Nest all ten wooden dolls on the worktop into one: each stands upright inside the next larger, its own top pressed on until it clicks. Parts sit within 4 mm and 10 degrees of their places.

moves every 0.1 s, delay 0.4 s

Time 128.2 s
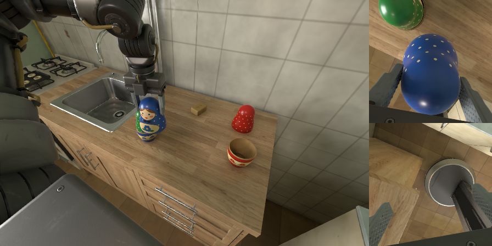C542 R590569265500600500515500401110e627491213 L469582357501600499598499478074e410503339 E531543

L490511516
L496508506
hold
hold
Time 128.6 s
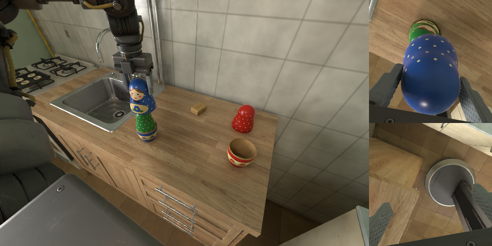C542 R590569265500600500515500401110e627491213 L459576373501600499598499478074e409502337 E531543

L500500500
hold
L500504500
L500512500
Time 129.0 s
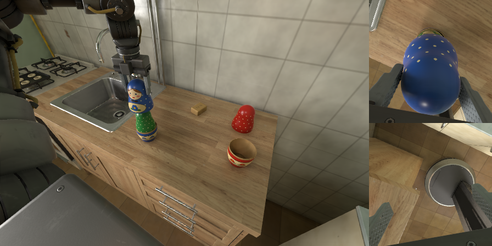C542 R590569265500600500515500401110e627491213 L456579377500600500597500477074e409504338 E531543

L500524499
L500537499
L500546500
L500547501
L500540500e499518509
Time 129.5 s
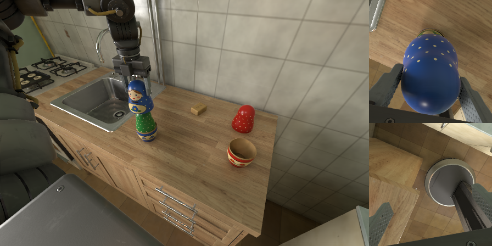C542 R590569265500600500515500401110e627491213 L456581377500600500597500477074e408505339 E531543

L500530499e499515507
L500521499e498515506
L500516499e497514505
L500510500e498511504
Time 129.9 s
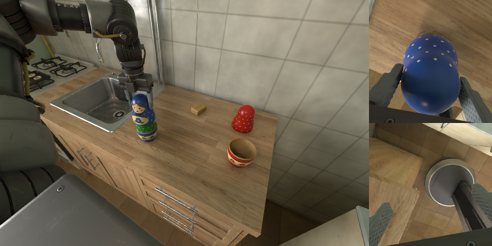C542 R590569265500600500515500401110e627491213 L456597377500600499597500477074e407513343 E531543

hold
hold
hold
hold
